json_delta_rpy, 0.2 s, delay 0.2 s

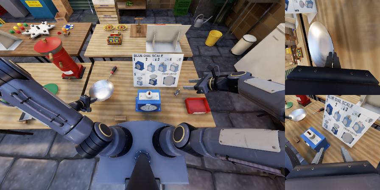R 361 -275 316, 48 47 -74, 71 -71 0, 54. L 363 377 102, 65 -30 -69, -64 28 -72, 3. Base. Head 0 62. Camera 36 1 788, 47 0 -88, 0 -100 0

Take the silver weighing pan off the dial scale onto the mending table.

{"left": {"position": {"x": 0.1, "y": 11.5, "z": -16.3}, "rotation": {"roll": -0.1, "pitch": 0.0, "yaw": 1.8}, "grip": 0.00}}
